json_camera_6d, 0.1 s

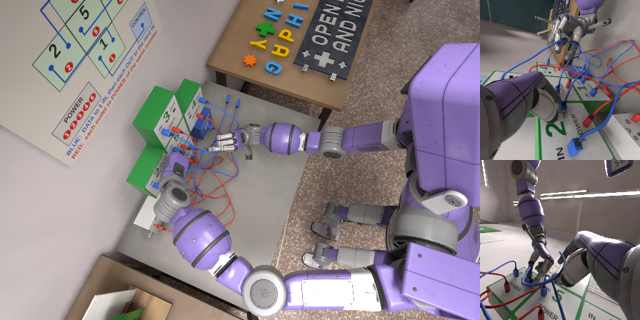R -97 -34 926, -93 23 -28, 29 3 -96, 13, tips 15 27 124, 15 66 125, 7 44 74, -10 40 66. L -221 20 895, -57 -3 82, -43 86 -27, 4, tips 14 -34 124, 15 -62 127, 6 -45 63, -10 -44 55. Base. Camera 1094, -1 -36 -93
{"right": {"position": [-0.097, -0.034, 0.926], "rotation": [0.207, 0.973, 0.097, 0.294, 0.032, -0.955], "gripper": 0.013, "thumb": [0.015, 0.027, 0.124], "index": [0.015, 0.066, 0.125], "middle": [0.007, 0.044, 0.074], "ring": [-0.010, 0.040, 0.066]}, "left": {"position": [-0.221, 0.020, 0.895], "rotation": [0.700, 0.505, 0.504, -0.429, 0.863, -0.268], "gripper": 0.004, "thumb": [0.014, -0.034, 0.124], "index": [0.015, -0.062, 0.127], "middle": [0.006, -0.045, 0.063], "ring": [-0.010, -0.044, 0.055]}, "base": [0.000, 0.000, 0.000]}

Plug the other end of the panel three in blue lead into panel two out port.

{"right": {"position": [-0.097, -0.034, 0.926], "rotation": [0.207, 0.973, 0.097, 0.294, 0.032, -0.955], "gripper": 0.013, "thumb": [0.015, 0.027, 0.124], "index": [0.015, 0.066, 0.125], "middle": [0.007, 0.043, 0.074], "ring": [-0.010, 0.040, 0.066]}, "left": {"position": [-0.221, 0.020, 0.895], "rotation": [0.700, 0.507, 0.503, -0.432, 0.862, -0.267], "gripper": 0.006, "thumb": [0.014, -0.032, 0.123], "index": [0.015, -0.064, 0.126], "middle": [0.006, -0.045, 0.063], "ring": [-0.010, -0.044, 0.055]}, "base": [0.000, 0.000, 0.000]}
